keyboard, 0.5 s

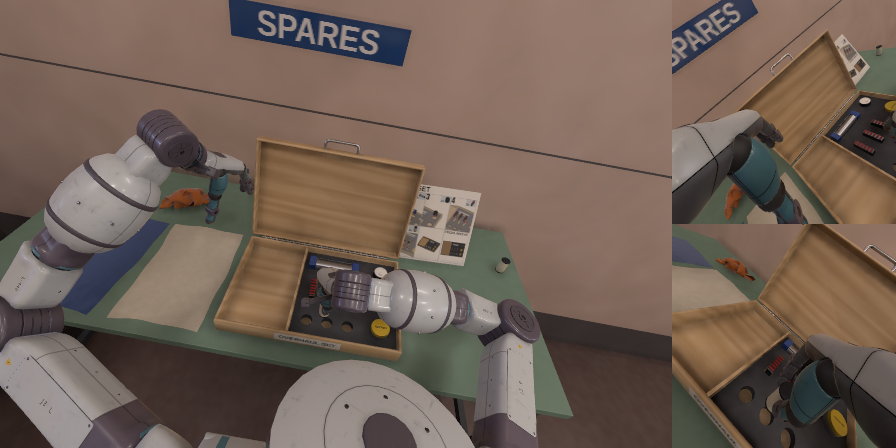R 73 792 527, 1 100 1, -15 0 99, 23, tips 22 34 154, 30 78 155, 6 78 155. L -203 547 646, 0 100 1, -44 1 -90, 119, tips 21 14 152, 30 -130 154, 6 -130 154. Base. Camera 928, 9 67 74, 99 -13 0

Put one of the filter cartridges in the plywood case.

R> a43 f24 w4 x15 index 0 -2 0
